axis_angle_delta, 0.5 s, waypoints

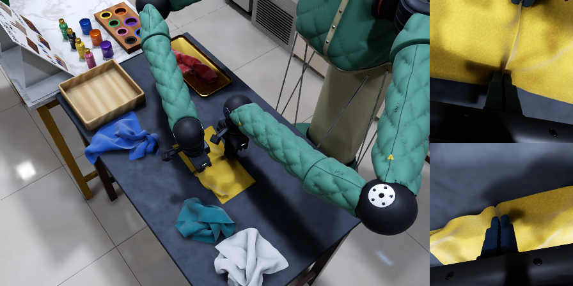R 680 100 15, -14 0 -99, 1 -100 0, 2. L 571 100 15, 14 1 -99, 1 -100 -1, 2. Base. Camera 992 712 1104, -30 -50 -81, -86 51 0

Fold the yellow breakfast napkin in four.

right position: 0.0 0.0 1.9; rotation: -0.63 0.21 -0.75 0.1; gripper: 0.4
left position: -0.1 0.0 2.0; rotation: 0.22 0.82 0.53 0.1; gripper: 0.3
base: 0.0 0.0 0.0
